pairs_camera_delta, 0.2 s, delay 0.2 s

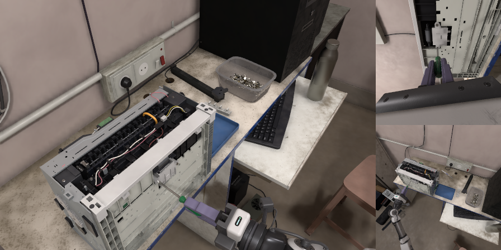R 8 168 654, -85 -36 39, 13 57 81, 15. Camera 1521, -1 -71 -70

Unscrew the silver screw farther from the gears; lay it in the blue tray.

position x=-1 y=-1 z=+3 rotation rx=+43.6 ry=+25.3 rz=-22.9 grip=-15
